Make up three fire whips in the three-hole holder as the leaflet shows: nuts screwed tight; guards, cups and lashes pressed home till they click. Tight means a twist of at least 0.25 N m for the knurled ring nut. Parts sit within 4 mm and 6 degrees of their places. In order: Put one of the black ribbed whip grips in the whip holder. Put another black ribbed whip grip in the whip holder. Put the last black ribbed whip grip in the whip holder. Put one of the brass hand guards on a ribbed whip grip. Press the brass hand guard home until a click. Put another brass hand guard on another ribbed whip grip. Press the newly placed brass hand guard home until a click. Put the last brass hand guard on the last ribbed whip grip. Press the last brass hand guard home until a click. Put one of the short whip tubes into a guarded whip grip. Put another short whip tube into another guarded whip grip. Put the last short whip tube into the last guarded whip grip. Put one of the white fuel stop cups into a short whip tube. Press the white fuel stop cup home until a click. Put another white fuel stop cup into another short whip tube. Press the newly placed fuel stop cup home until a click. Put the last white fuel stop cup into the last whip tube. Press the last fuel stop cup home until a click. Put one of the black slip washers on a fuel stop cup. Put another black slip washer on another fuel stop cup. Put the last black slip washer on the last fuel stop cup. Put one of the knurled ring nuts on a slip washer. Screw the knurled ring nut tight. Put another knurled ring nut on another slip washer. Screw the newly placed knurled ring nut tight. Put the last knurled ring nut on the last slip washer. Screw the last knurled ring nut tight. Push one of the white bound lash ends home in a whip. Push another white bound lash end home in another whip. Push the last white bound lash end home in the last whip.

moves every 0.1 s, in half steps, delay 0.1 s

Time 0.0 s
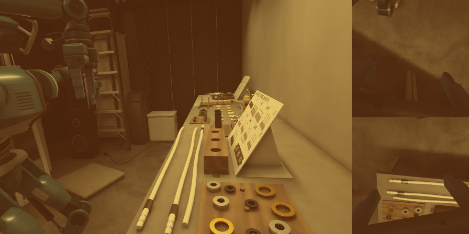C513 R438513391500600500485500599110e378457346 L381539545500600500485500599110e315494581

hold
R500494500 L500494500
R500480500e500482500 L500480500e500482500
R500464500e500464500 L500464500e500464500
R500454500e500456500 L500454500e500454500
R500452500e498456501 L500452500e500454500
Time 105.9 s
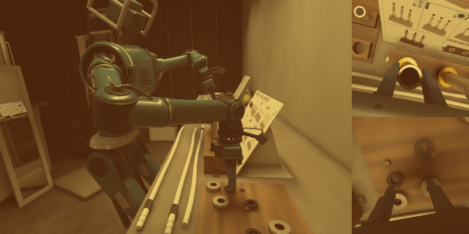C513 R535584384500600500484500401054e468518353 L547546497533594494482499402038e526484576

hold
L499510503501500502514
hold
hold
hold
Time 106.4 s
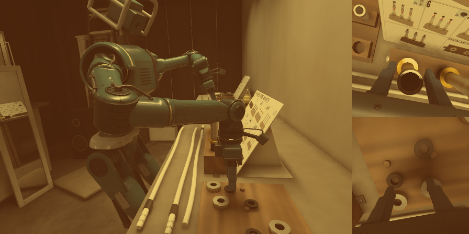C513 R535584384500600500484500401054e468518353 L547547497532595494482500402052e526485576

L499486498
L500462500
L507450505499502503500
L518454518502506508500
L537470533503508514500
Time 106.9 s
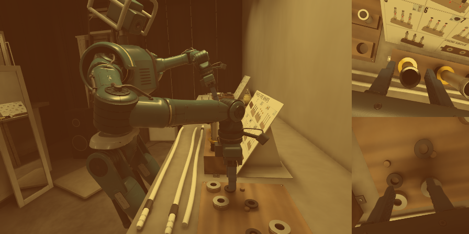C513 R535584384500600500484500401054e468518353 L549539498530595494481500402052e525482577

L554490547504510516500
L564514557504510516500
L564540562504510516500
L563558560504510513500e496522511
L560566557504508512500
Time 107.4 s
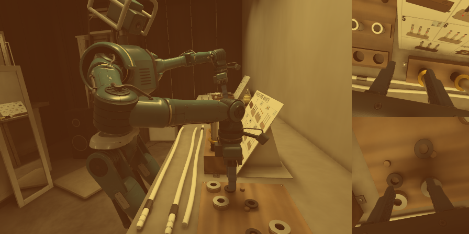C513 R535584384500600500484500401054e468517353 L566544514514599496471500404052e521486583

L554572556504506512500
L552578555504506509500
L550578551504508507500
L550578551504506507500
L543572546504506507500
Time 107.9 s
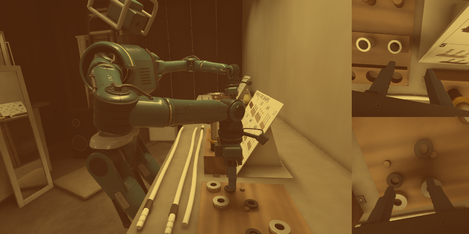C513 R535584384500600500484500401054e468517353 L579563528504600498466499406052e523493582

L532556533503504505500
L519534520
L508514507502502499500
hold
L500500500500500500500
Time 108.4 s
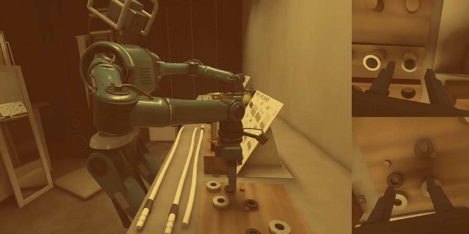C513 R535584384500600500484500401054e468517353 L585574534500600500463500407052e526499578

hold
hold
L497516499
L496534502
L498538501
